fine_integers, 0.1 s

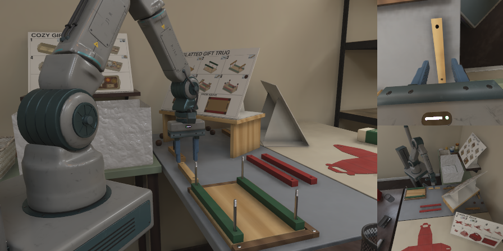R 485 -37 60, 0 0 -100, -70 71 0, 46. Base. Camera -310 -475 350, 86 47 -20, 47 -88 -2
48504,-3699,6024,11888,-29059,58,4596,0,0,0

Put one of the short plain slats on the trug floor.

48467,-3828,4716,11892,-29061,47,4596,-2,0,0
